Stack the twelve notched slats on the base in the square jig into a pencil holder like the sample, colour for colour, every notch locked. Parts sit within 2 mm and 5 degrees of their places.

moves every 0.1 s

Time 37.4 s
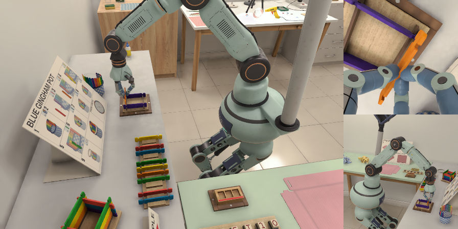C541 R446648456500600499402500482000t500490646i505504645m495504645e520540454

R501507500
R500506500
R500506500
R500506500
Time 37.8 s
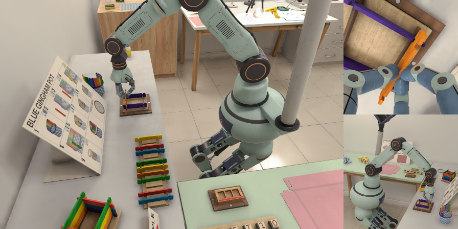C541 R446651456500600499402500482000t500490646i505504645m495504645e519541454

R500506500
R500506500
R500507500
hold
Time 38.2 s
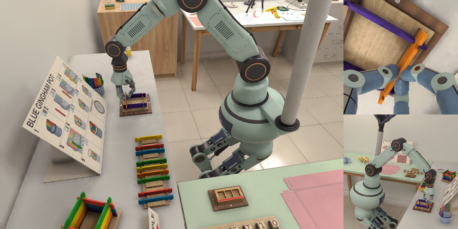C541 R446653456500600499402500482000t500490646i505504645m495504645e518542454

hold
R500501500
hold
Rt500521487i475485479m524485479
Rt500507496i491494494m509494494
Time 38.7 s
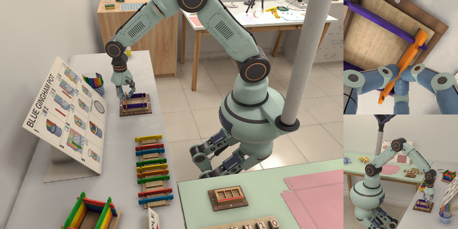C541 R446653456500600499402500482000t500490646i505504645m495504645e518542454

Rt500499500i501500500m499500500
Rt500497500i503501500m498501500
Rt500496500i503502500m497502500
hold
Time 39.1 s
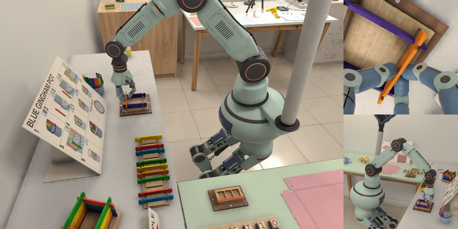C541 R446654456500600499402500482005t500486646i508505646m493505645e518542454

Rm498501500
Rt500501500i503502500m496502500
R500498500t500500501i504502500
R500490500i504502501m496501501
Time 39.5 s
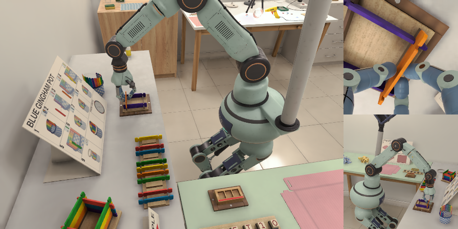C541 R446653456500600499402500482010t500486646i511507646m490507645e518542454

R499480500500500501500t500499500i503501501m497501501
R499471497500499504500t500499500
R498467493500498508500
R496470487500495512500
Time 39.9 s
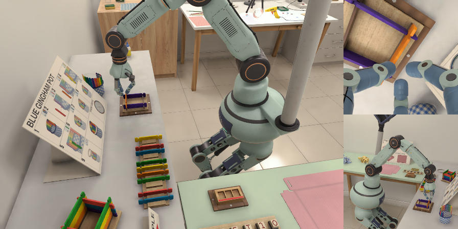C541 R446642455494600499402493481015t500484647i513508646m487508646e525536453

R496476483501493514500
R499481480501492516500
R503485478501491516500
R506488477501491516500
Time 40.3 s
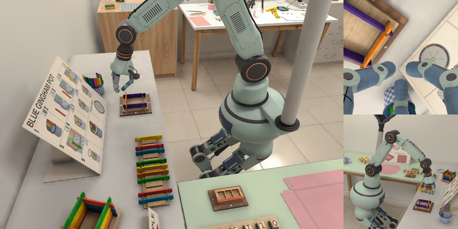C541 R444633446471596499409472469015t500484647i513508646m487508646e537528450

R506490476501490516500
R507492475500489515500
R507493473500489514500
R507494471501489514500
